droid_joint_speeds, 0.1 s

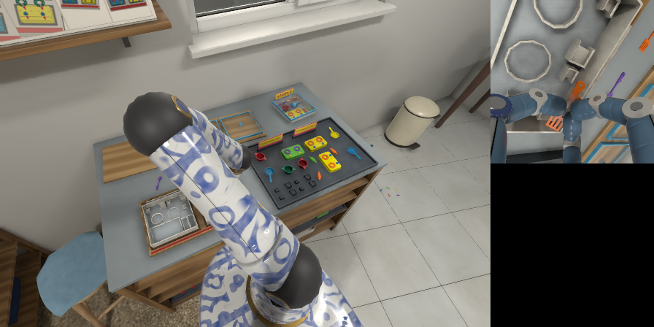R joints -33 45 -47 134 117 40 -109, 488 -23 54, 44 10 -89, 90 -3 44, 4, tips 0 -15 133, 6 4 132, -7 4 132. Torso joints 514. Base. Camera 7 118 781, 55 -27 -79, -44 -90 0

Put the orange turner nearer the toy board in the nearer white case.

[0.00, 0.10, 0.04, 0.00, 0.13, 0.05, -0.07, 1.00, 0.000, 0.000, 0.000, 0.000, 0.000, 0.000, 0.000, 0.000, 0.000, 0.000, 0.000, 0.000, 0.00]
